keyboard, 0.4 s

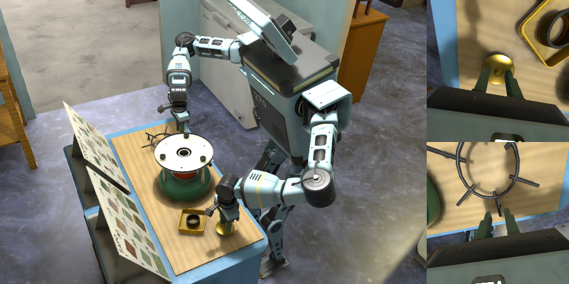R -131 1164 1473, 0 100 0, -45 0 89, 28. L 72 1203 952, 0 100 0, -45 0 89, 33. Base. Camera 1247, 1 64 77, 100 -2 0

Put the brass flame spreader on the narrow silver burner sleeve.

L> x33
